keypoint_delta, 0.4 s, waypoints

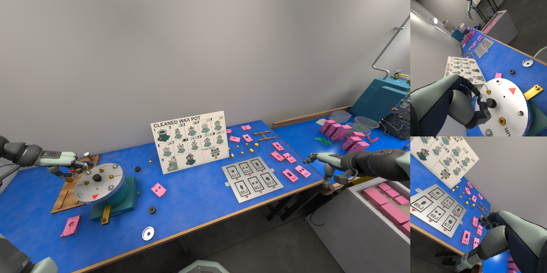R 394 427 275, 1 100 -1, -8 1 100, 81, tips 13 -10 103, 18 89 104, 3 90 105, -11 90 102. L -455 424 267, 0 100 0, -89 0 -45, 9, tips 14 -24 90, 15 -53 92, 6 -37 55, -9 -35 50. Base. Camera 1502, 0 67 74, 100 0 0

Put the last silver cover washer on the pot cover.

R499499498499501502499499502 L498500498505501505497500500t500499499i500504498m500500500r500500500 B521469529
